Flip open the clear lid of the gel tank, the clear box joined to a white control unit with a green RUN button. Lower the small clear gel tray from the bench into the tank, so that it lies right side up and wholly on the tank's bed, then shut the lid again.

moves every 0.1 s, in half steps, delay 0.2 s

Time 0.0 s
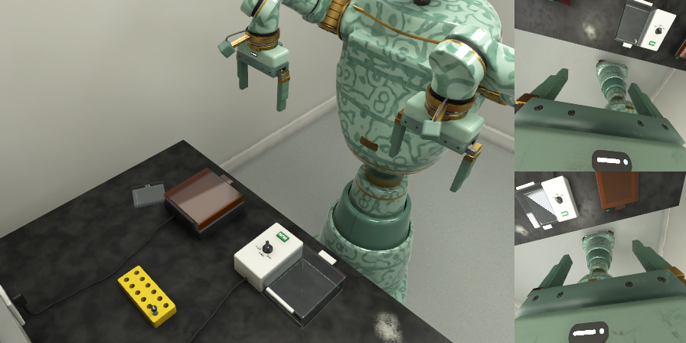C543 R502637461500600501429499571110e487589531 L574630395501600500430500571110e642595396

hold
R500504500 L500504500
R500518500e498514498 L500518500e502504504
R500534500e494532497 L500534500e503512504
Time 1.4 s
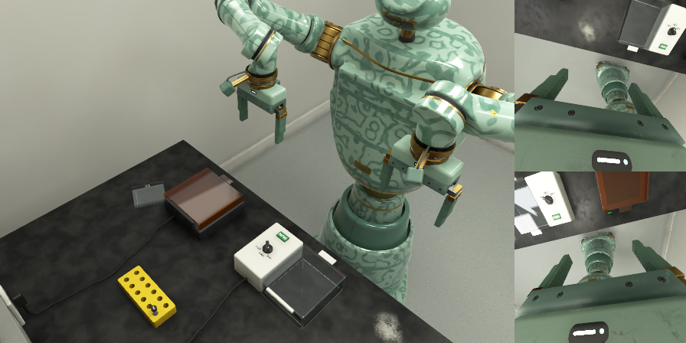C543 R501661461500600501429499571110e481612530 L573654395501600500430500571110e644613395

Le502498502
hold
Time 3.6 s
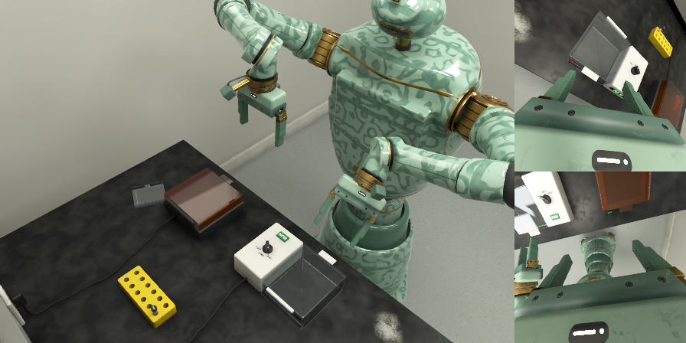C543 R502662461500600501429499571110e481613530 L545700415449573455415468542086e615633389

L484526514495494511497e497674490
L489530511493492511497e507692507
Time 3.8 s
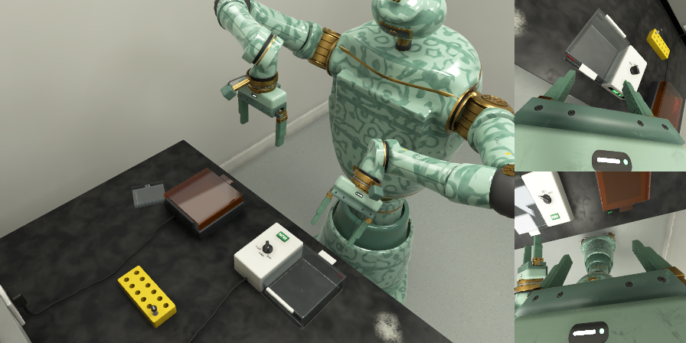C543 R502662461500600501429499571110e481613530 L543703417448571452416465541086e613643388

L491526507493492511500e507658523
L495514505495494507500e506586519
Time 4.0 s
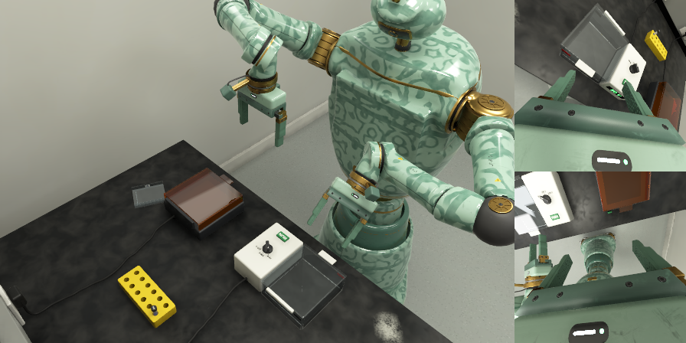C543 R502662461500600501429499571110e481613530 L541706418446568450416463539083e613664388

hold
L500500500498500502500
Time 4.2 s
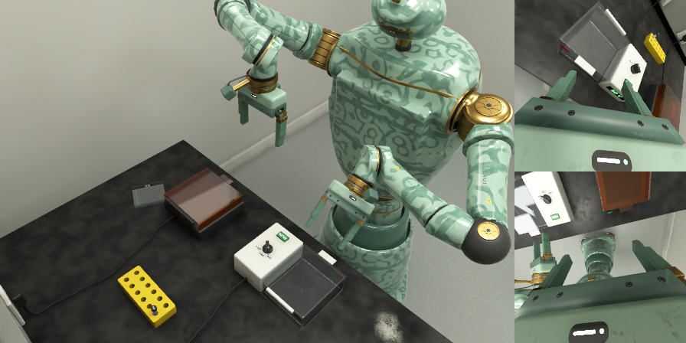C543 R502662461500600501429499571110e481613530 L540708419446565447416461538083e614674390

hold
hold
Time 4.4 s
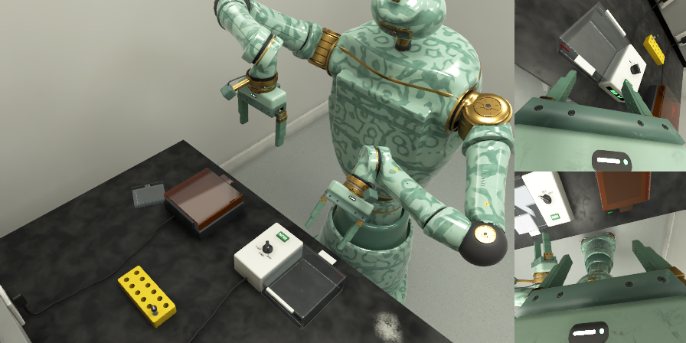C543 R502662461500600501429499570110e481613530 L540708419445564447416460538083e614675391

hold
L491514495e503518504
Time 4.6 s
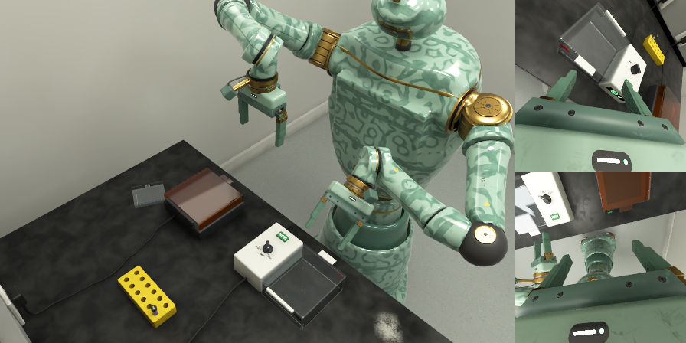C543 R502662461500600501429499570110e481613530 L540708419445564446416460538083e614675391

L480530485e509536511
L476536479e510538513
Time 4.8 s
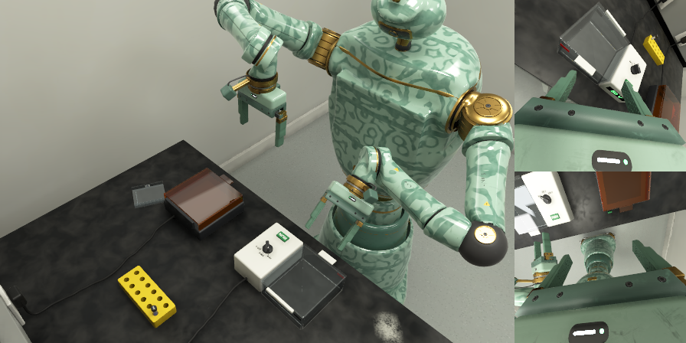C543 R502662461500600501429499571110e481613530 L540709418445564446416460538083e614676391

L477532477500500500500e511534511
L486528484e511530511
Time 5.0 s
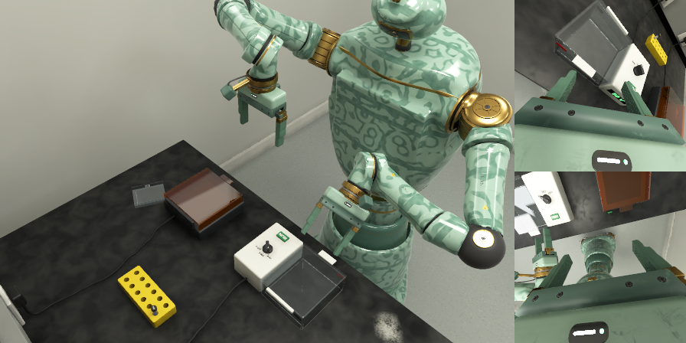C543 R502662461500600501429499571110e481613530 L537713416445564446416460538083e615681392

L493524493498500500500e507526511
L500518498495500493500e497522512
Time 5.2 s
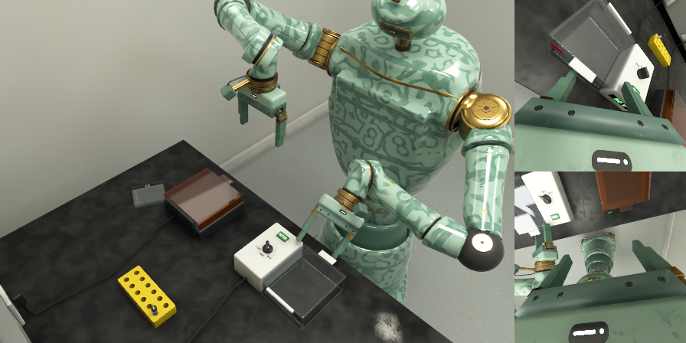C543 R502662461500600501429499571110e481613530 L535716414445564446417460538084e617684394

L502516498492500483500e486522514
L502512498487500476500e478528519
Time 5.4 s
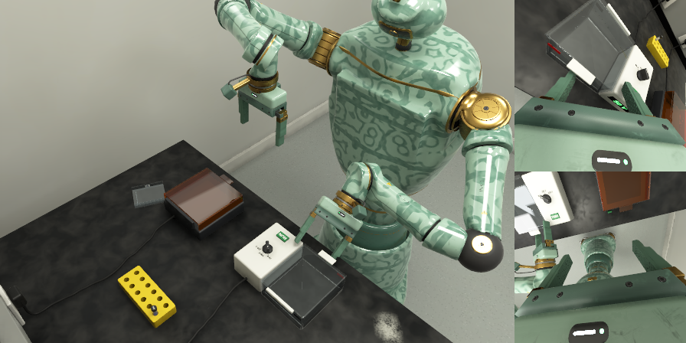C543 R502662461500600501429499571110e481613530 L534715414444562445417460539084e617686395

L504510500483500474500e475534525
L504508498481500472500
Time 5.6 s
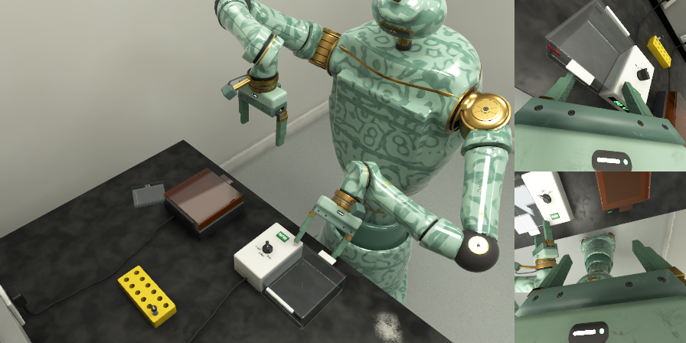C543 R502662461500600501429499571110e481613530 L534715414448562442415466540086e615689396

L502510498483500472500
L502510500485500474500e470508517
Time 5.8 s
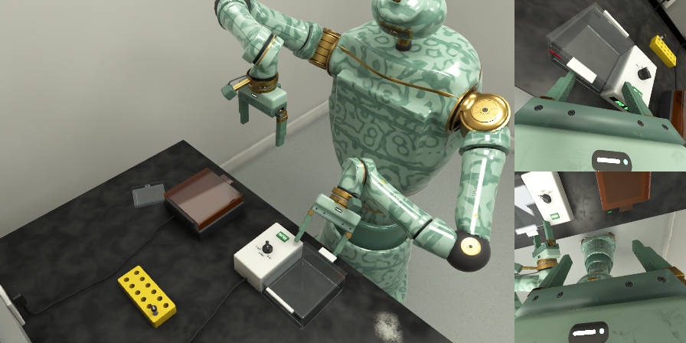C543 R502662461500600501429499571110e481613530 L534714414452561437413474542084e612691399

L502508500487500476500e473500511
L502494500492506479500e482490500
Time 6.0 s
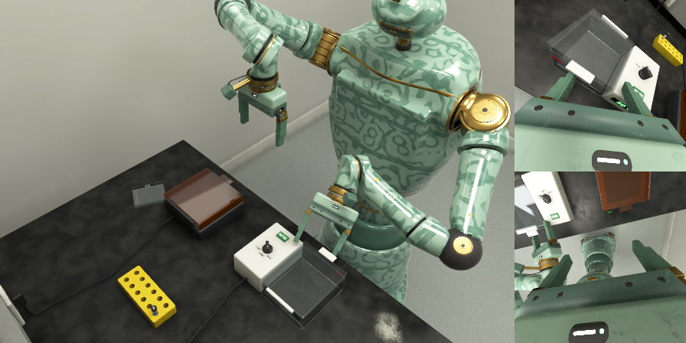C543 R502662461500600501429499571110e481613530 L534713414456560434411482543084e609692400

L500476502496514483500
L496456498497522488500
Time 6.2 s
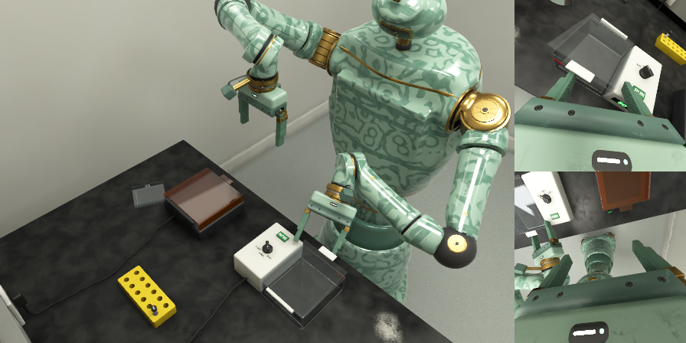C543 R502662461500600501429499571110e481614530 L534712414458561433411489545083e607691400

L494446499497530488500
L490448497497532488500
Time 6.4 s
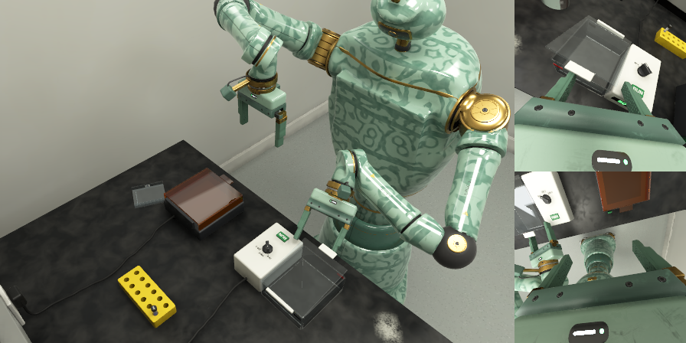C543 R502662461500600501429499571110e481614530 L534708414455562435415493552083e607688398

L485450490499530488500
L476444479503520490500
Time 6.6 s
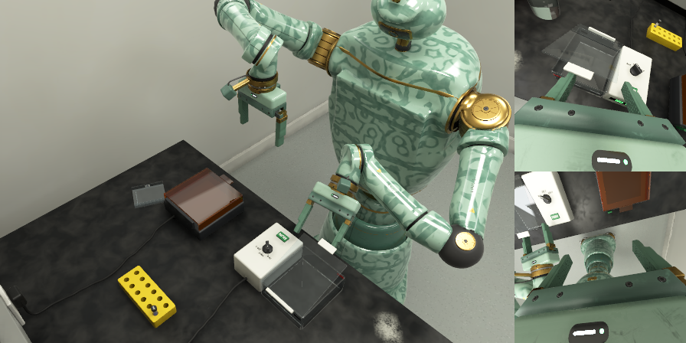C543 R502662461500600501429499571110e481613530 L533702414450563441422497562083e609683395

R500500502 L467436470507510491500
R490506503500502502500 L460436461509504489500
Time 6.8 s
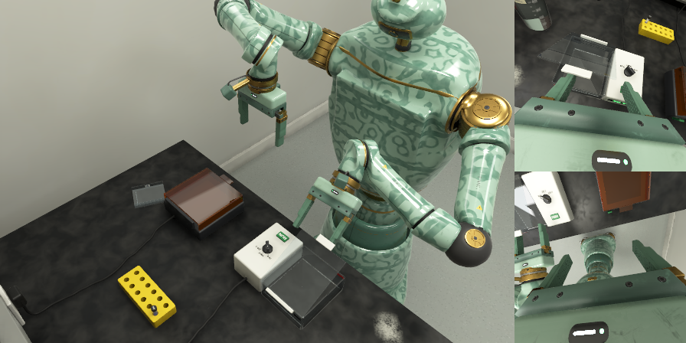C543 R502662461500600501429499571110e481613530 L530696411448566445427500569083e609678393

R475514503498504504500 L455438454511502489500
R461524505498506504500 L450446448511500491500
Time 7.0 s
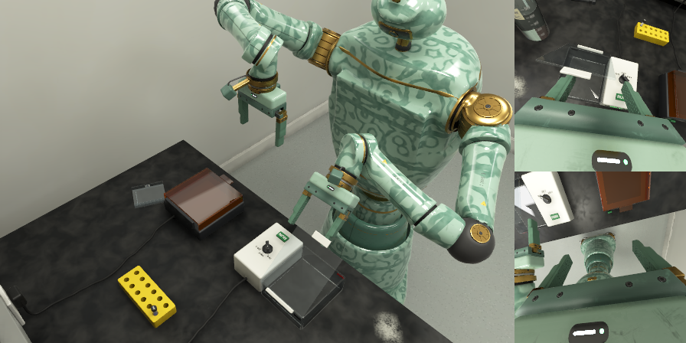C543 R501663461499600501430499571110e481614530 L526689407450570448428501570083e607672392

R449530508495510505497 L446456445509500493500
R441534509495510507500 L442470443509500493500
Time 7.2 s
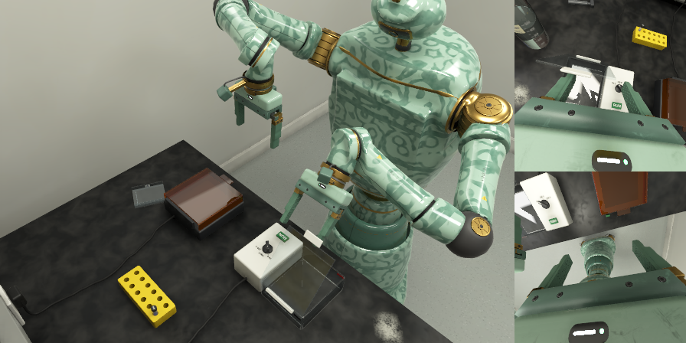C543 R497665461498600500431499572110e480615532 L520683401453574452428500570083e604667392

R438536511495510507495 L442482443509500491500
R436538510495512507500 L452492450507500493500
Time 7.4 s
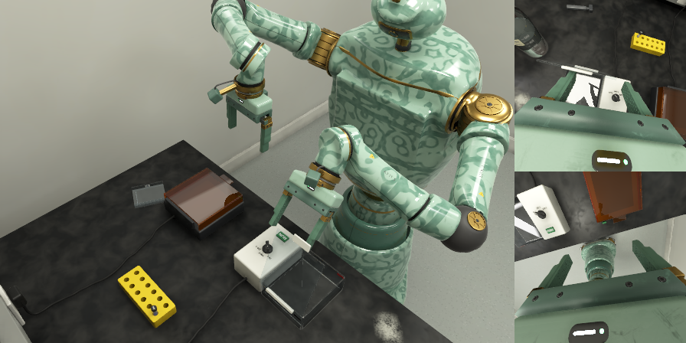C543 R490669462495600498434498575107e478618535 L514679395455577455429500570083e599665393

R434538510495512507500 L463498459505500495500
R437538509495510507500 L470504466502500496500
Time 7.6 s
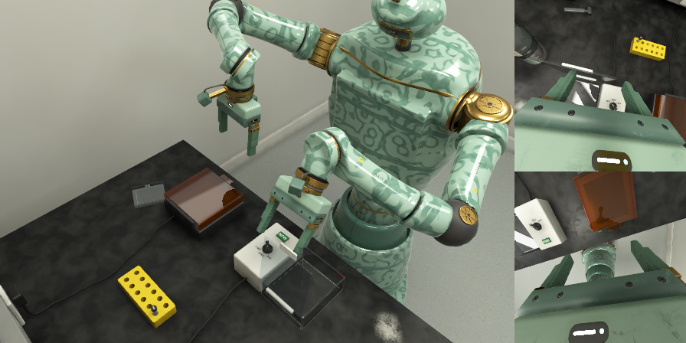C543 R483673463492600496437498578105e476620537 L508678389458580457429500570083e595663395

R437536509495510507497 L477502475502500498500
R436538510495512509500 L501486488
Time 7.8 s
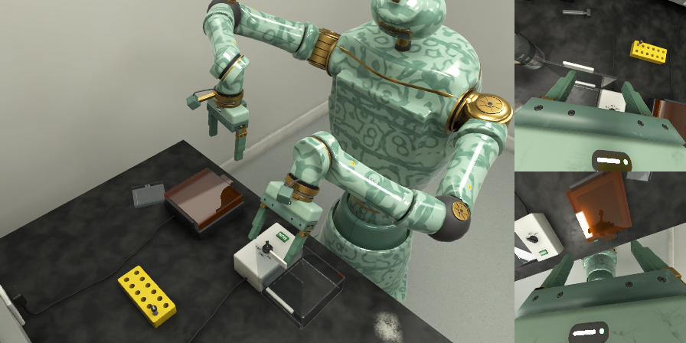C543 R476678464490599495441498580105e475623539 L504678385459582459429500570083e592662397

R436536510495512509500 L532466498
R438536511495510507500 L563450497502496498500
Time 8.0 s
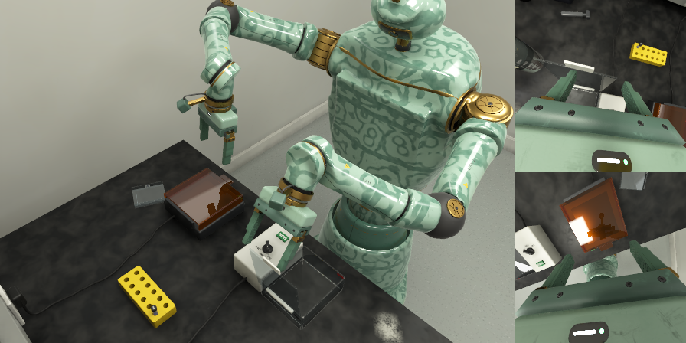C543 R468682465487599493444498583102e473626541 L504677383460582459429500570083e592661397

R438536511495512507497 L584448488504490497496
R436538510495512509500 L594460469507484495500
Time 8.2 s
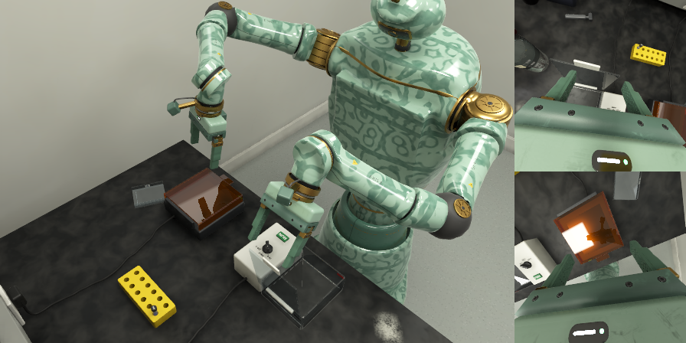C543 R462686466484598492448498585102e472628543 L510672383460582459428500569083e596659394

R436536510495512509500 L600476454511480493496
R437536509495510507500 L601486448513478491500
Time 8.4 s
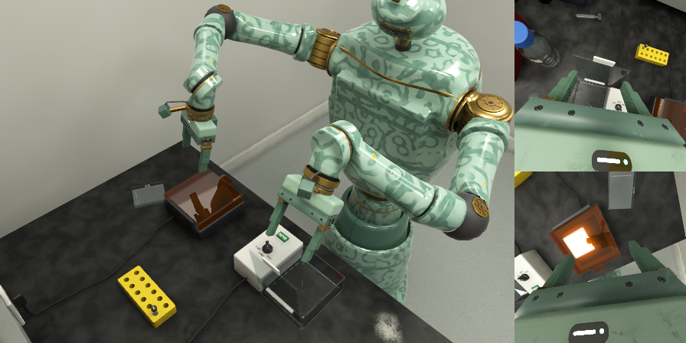C543 R454691467480598491452498588099e472631544 L520667380464584459424499565079e603655391

R437536509495510507497 L601488444513476491496
R436536510495512507500 L601490444511476491500
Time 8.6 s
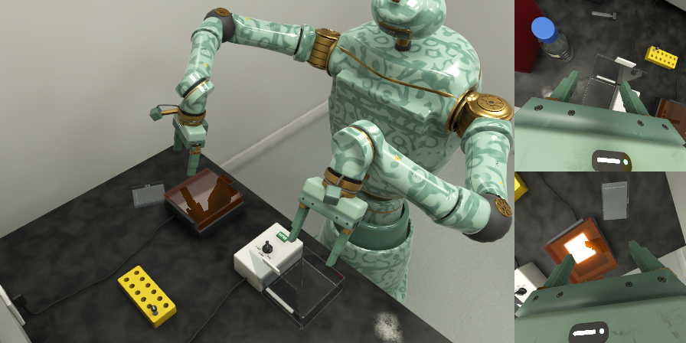C543 R447695468477597491455498590099e471634545 L531666375469587460419498559075e611652388

R436536510495512509500 L603490444511476491497
R438534511495510509500 L601490446513476491500e565482492
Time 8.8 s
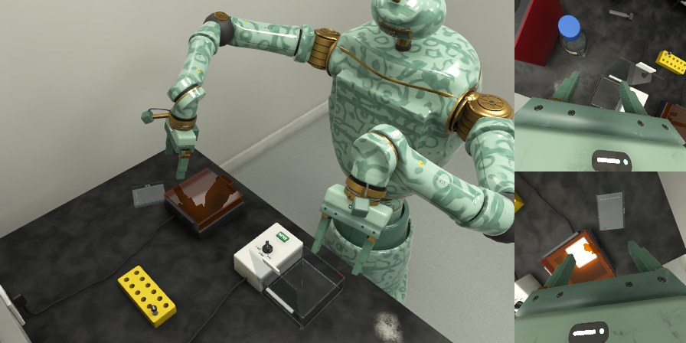C543 R440699469475596490460499591096e470637545 L542665368475589462414498551071e619649386

R444532509495508507500 L597490447513476491500e557484497
R457524507497508506500 L578490455509480493500e544486499
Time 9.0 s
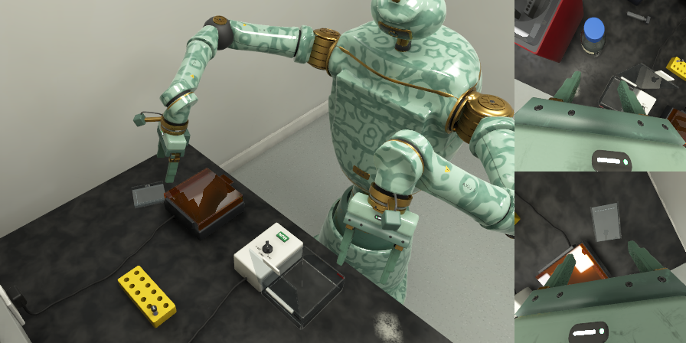C543 R433703470471595489463499593096e470640545 L553664362481591464410498543068e627647385

R471514505498506504497 L560492469507486495500
R486508502 L532498484
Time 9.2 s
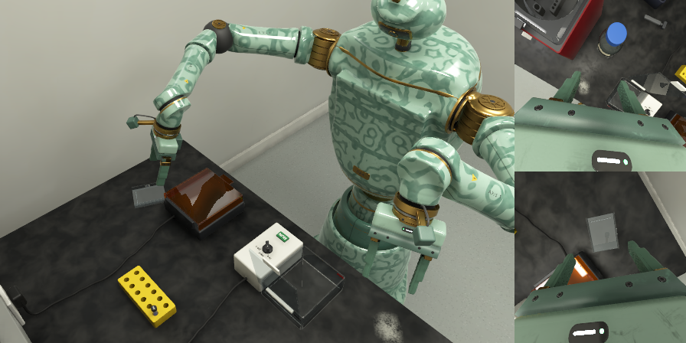C543 R428706471469594489466500594096e470641544 L562662357486593466407499536068e632646385

L511498495500498498497
hold
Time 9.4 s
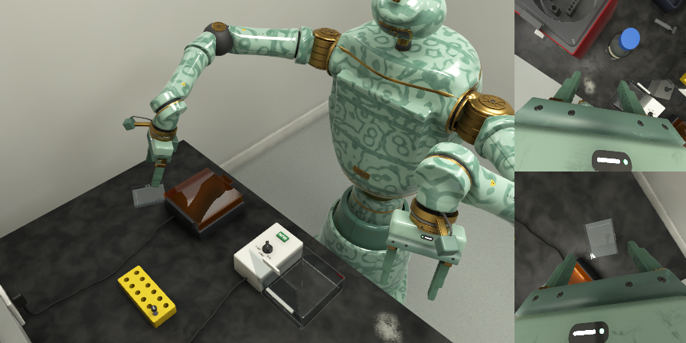C543 R426707471468594489467500594093e469642544 L566662355488594468406499534068e635645385

hold
hold
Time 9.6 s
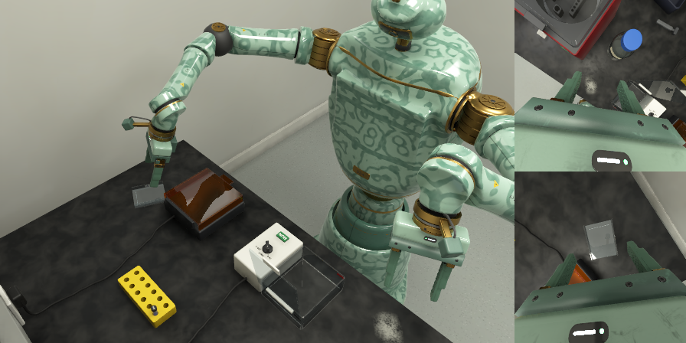C543 R426707471468594489467500594093e469642544 L566662355489594468406500533065e635645385

hold
hold
hold
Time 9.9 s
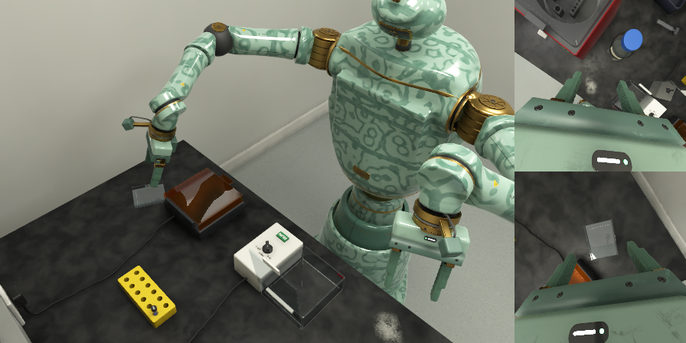C543 R426707471468594489467500594093e469642544 L566662355489594467406500533065e635645385

hold
R502498502 L500498502
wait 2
L502498500
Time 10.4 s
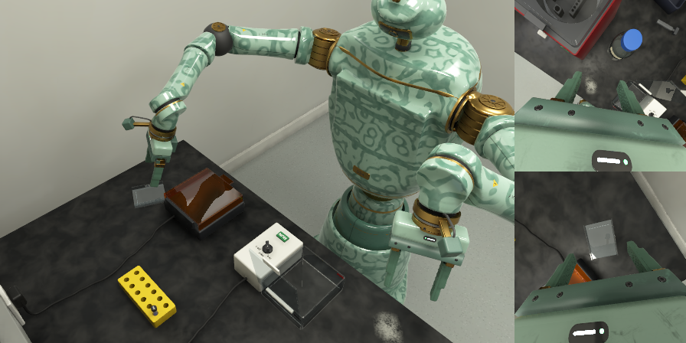C543 R426707471468594489467500594093e469642544 L566662355489594467406500533065e634645385

hold
R500502500
R494522499
R486544496
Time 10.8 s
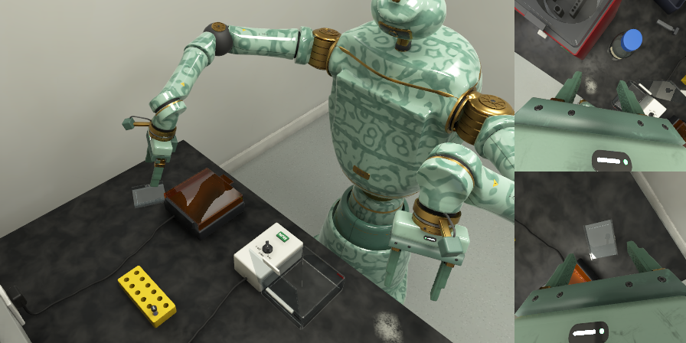C543 R426707471468594489467500594093e469642544 L566662355489594467406500533065e635645385

R482564496500502502500
R482574496500502502497
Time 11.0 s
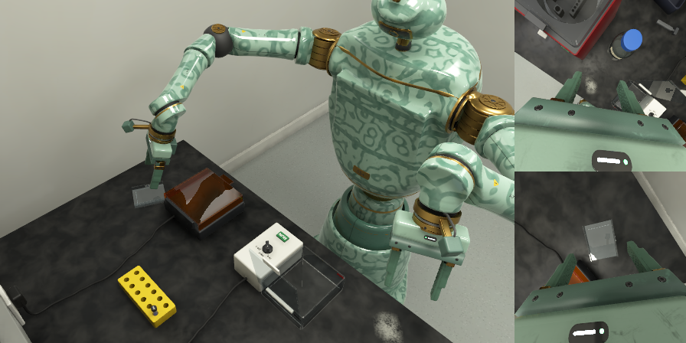C543 R425712471468594489467500594093e469645542 L566662355489594467406500533065e635645385

R486566496
R492548499
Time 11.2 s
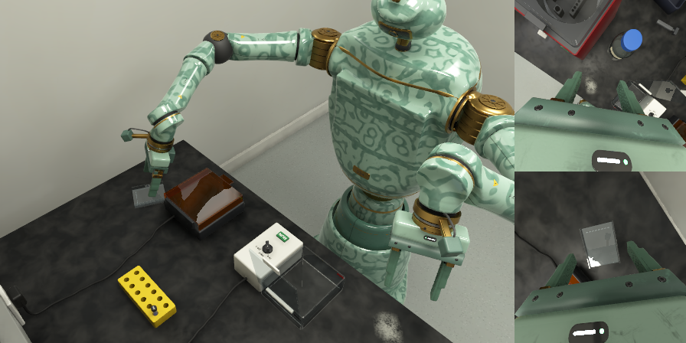C543 R423720470468594489468500595090e469650540 L566662355489594467406500533065e635645385

R496524500
hold
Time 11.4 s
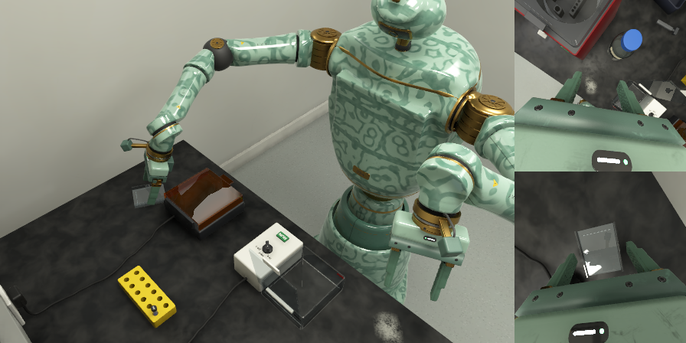C543 R421726470468594489468500595090e470653538 L566662355489594467406500533065e635645385

hold
R502498502500500500497
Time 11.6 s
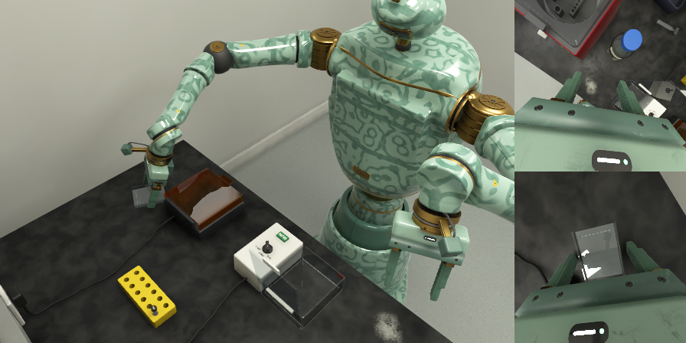C543 R421727470468594489468500595090e470653538 L566662355489594467406500533065e635645385

hold
R500498500500500500497
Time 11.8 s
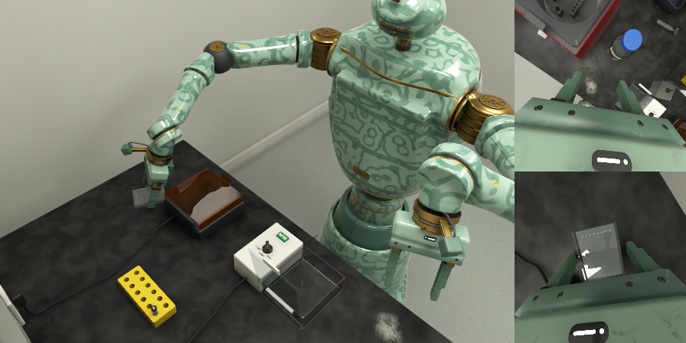C543 R421727470468594489468500595089e470653538 L566662355489594467406500533065e635645385

R500498500500500500497
R500500500500500500497
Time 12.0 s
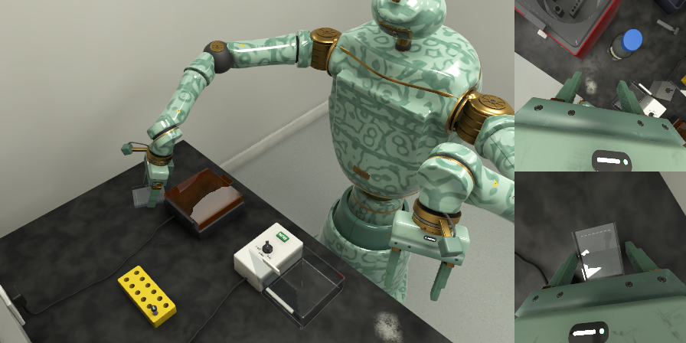C543 R421727470468594489468500595086e470653538 L566662355489594467406500533065e635645385

R502500502500500500497
R502498500500500500497
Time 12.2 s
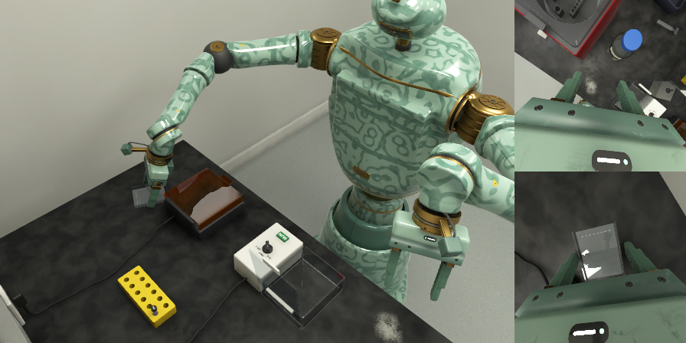C543 R421727470468594489468500595083e470653538 L566662355489594467406500533065e635645385

R500498500500500500497
R500498500500500500497
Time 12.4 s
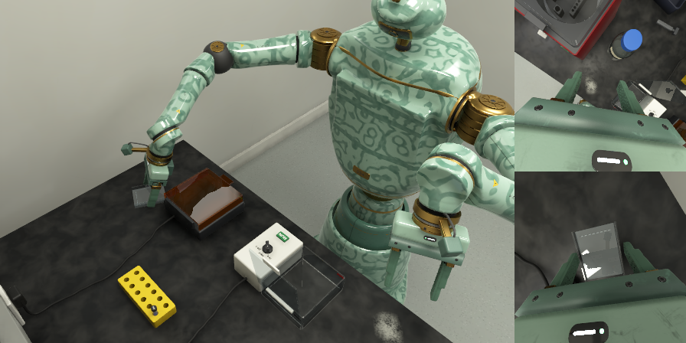C543 R421727470468594489468500595080e470653538 L566662355489594467406500533065e635645385

R500498502500500500497
R502498502500500500497
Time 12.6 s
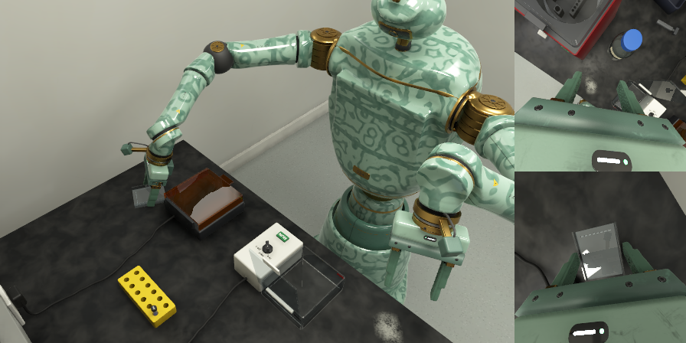C543 R421727470468594489468500595077e470653538 L566662355489594467406500533065e635645385

R502500500500500500497
R500500500500500500497
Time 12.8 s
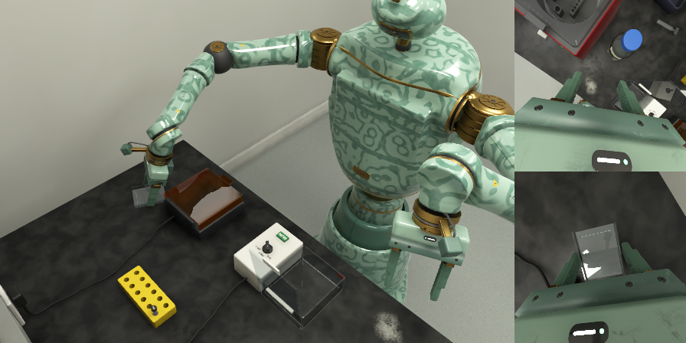C543 R421727470468594489468500595074e470653538 L566662355489594467406500533065e635645385

R500498500500500500497
hold
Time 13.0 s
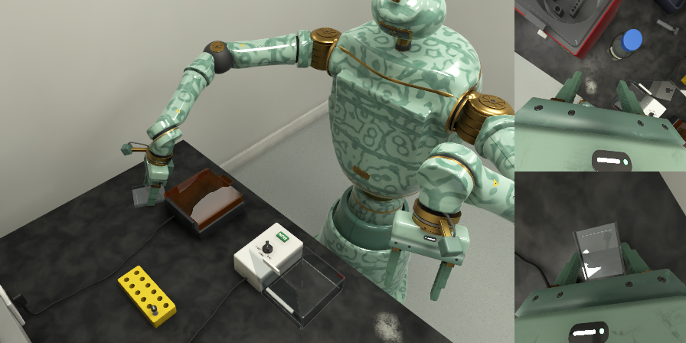C543 R421727470468594489468500595072e470653538 L566662355489594467406500533065e635645385

R502498500500500500497
R502494502500500500497
R500474502
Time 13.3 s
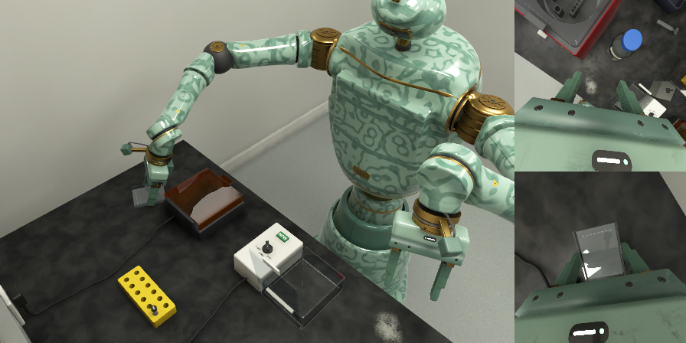C543 R421727470468594489468500595071e470653538 L566662355489594467406500533065e635645385

R500448500500500500497
R502420500
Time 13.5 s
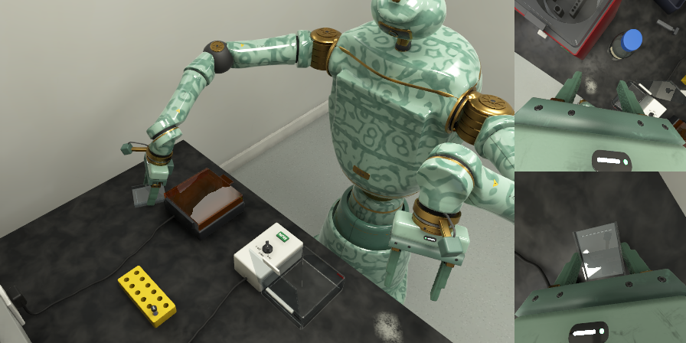C543 R421725470468594489468500595071e470652538 L566662355489594467406500533065e635645385

R502404500
R502412500
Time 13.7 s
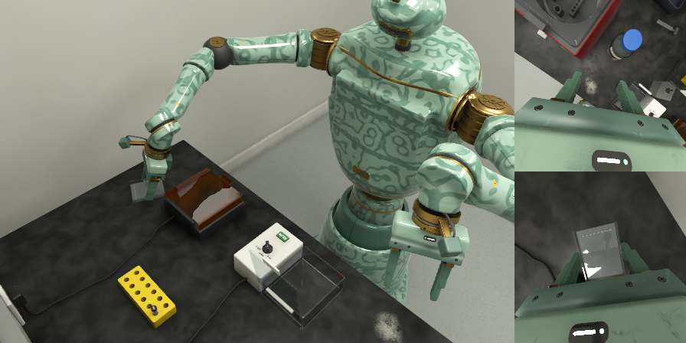C543 R421717470468594489468500595071e469648539 L566662355489594467406500533065e635645385

R502438500
R500466502
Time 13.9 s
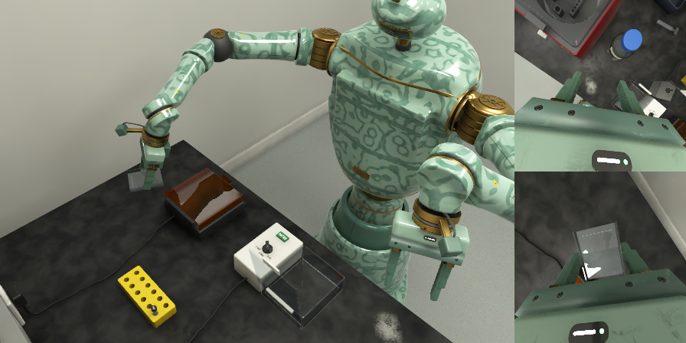C543 R421706470468594489468500595071e470643540 L566662355489594467406500533065e635645385

hold
hold
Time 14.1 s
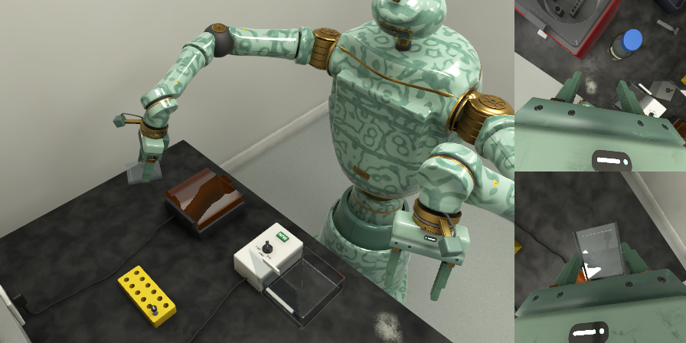C543 R421702470468594489468500595071e470641541 L566662355489594467406500533065e635645385

hold
R520498486498498500500
R542498471498494500500
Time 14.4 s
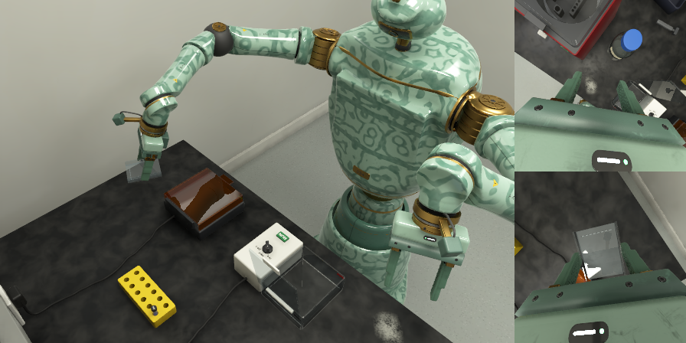C543 R421702470468594490468500595071e470641541 L566662355489594467406500533065e635645385

R564498455500492502500
R579498443500490500500
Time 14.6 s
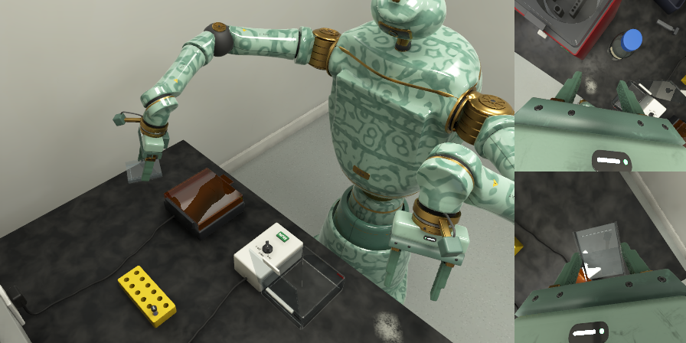C543 R424702468468594488467500594071e470641540 L566662355489594467406500533065e635645385

R586500438500490500500
R588500438500488500500
